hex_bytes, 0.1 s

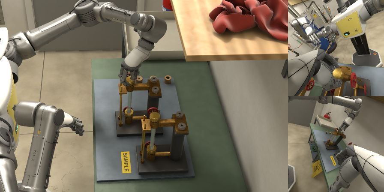R -220 1175 1030, 0 100 0, 70 0 71, 104, tips 9 -10 133, 25 112 135, 7 113 135, -11 113 131. L 6 1193 1370, 1 100 0, 67 -1 74, 32, tips 15 -26 134, 26 -74 135, 7 -74 135, -11 -47 60. Base. Camera 1472, 3 68 73, 100 -5 0

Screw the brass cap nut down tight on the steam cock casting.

8067FF7FE800800800000800800800800800800800800800800800800800800800800800800AE2800800800800800800800800800800800800800800800
